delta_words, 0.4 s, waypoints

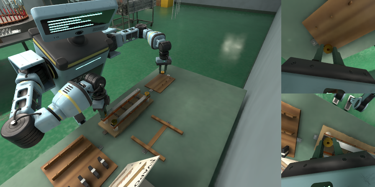R -209 593 540, 0 100 0, 3 0 100, 29. L 161 638 1013, 0 100 0, -99 0 -11, 29. Base. Camera 674, -1 65 76, 100 2 0

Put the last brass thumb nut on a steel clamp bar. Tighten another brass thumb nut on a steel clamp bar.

R right 0 close 5 L left 10 up 74 near 14 tipaway 0 close 5 B500500500
